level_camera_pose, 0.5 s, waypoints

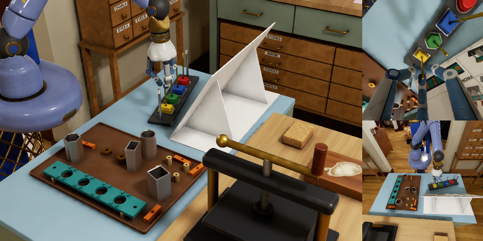R -78 736 1306, 3 100 -1, 98 -3 -18, 11, tips 0 -14 146, 12 6 146, -12 6 146. Base. Camera 1660, -2 56 83, 100 3 0
R480684577503600499598497482011t500500500i500500500m500500500 B500500500

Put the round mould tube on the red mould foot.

R480675575501600499598498482049t500479501i518511500m482511500 B500500499
